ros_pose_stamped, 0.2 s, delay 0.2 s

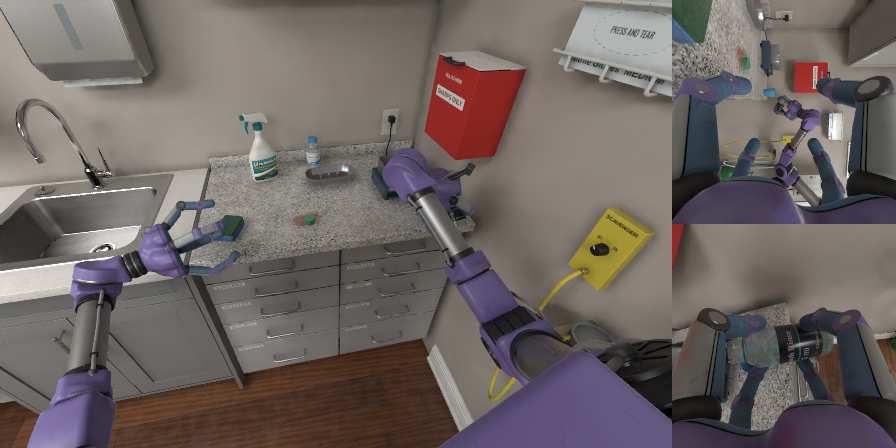R 576 -656 1021, 4 -75 -66, -28 62 -73, 73, tips 0 -47 179, 45 -2 178, -2 45 178, -46 2 179. L 748 -36 1039, 17 -98 0, 70 12 71, 124, tips 0 72 179, 72 0 179, 0 -72 179, -72 0 179. Head -27 40. Camera 96 -39 1540, 69 -35 -64, -45 -89 0
right_pose: {position: {x: 0.5757, y: -0.6560, z: 1.0207}, orientation: {x: 0.138, y: -0.900, z: 0.412, w: 0.040}}
right_gripper: {position: 0.0726}
right_thumb: {thumb_x: 0.0000, thumb_y: -0.0471, thumb_z: 0.1785}
right_index: {index_x: 0.0451, index_y: -0.0022, index_z: 0.1784}
right_middle: {middle_x: -0.0025, middle_y: 0.0451, middle_z: 0.1784}
right_ring: {ring_x: -0.0459, ring_y: 0.0024, ring_z: 0.1788}
left_pose: {position: {x: 0.7476, y: -0.0361, z: 1.0395}, orientation: {x: 0.626, y: 0.327, z: -0.213, w: 0.675}}
left_gripper: {position: 0.1243}
left_thumb: {thumb_x: 0.0000, thumb_y: 0.0720, thumb_z: 0.1792}
left_index: {index_x: 0.0719, index_y: 0.0000, index_z: 0.1791}
left_middle: {middle_x: 0.0000, middle_y: -0.0719, middle_z: 0.1791}
left_ring: {ring_x: -0.0719, ring_y: 0.0000, ring_z: 0.1791}
head: {pan: -0.469, tilt: 0.691}

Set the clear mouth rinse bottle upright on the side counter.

right_pose: {position: {x: 0.5906, y: -0.6218, z: 1.0280}, orientation: {x: 0.126, y: -0.900, z: 0.411, w: -0.073}}
right_gripper: {position: 0.0577}
right_thumb: {thumb_x: 0.0000, thumb_y: -0.0399, thumb_z: 0.1765}
right_index: {index_x: 0.0331, index_y: -0.0002, index_z: 0.1745}
right_middle: {middle_x: 0.0004, middle_y: 0.0327, middle_z: 0.1744}
right_ring: {ring_x: -0.0323, ring_y: -0.0005, ring_z: 0.1748}
left_pose: {position: {x: 0.7477, y: -0.0361, z: 1.0395}, orientation: {x: 0.626, y: 0.327, z: -0.213, w: 0.675}}
left_gripper: {position: 0.1246}
left_thumb: {thumb_x: 0.0000, thumb_y: 0.0720, thumb_z: 0.1793}
left_index: {index_x: 0.0722, index_y: 0.0000, index_z: 0.1791}
left_middle: {middle_x: 0.0000, middle_y: -0.0722, middle_z: 0.1791}
left_ring: {ring_x: -0.0722, ring_y: 0.0000, ring_z: 0.1791}
head: {pan: -0.472, tilt: 0.690}
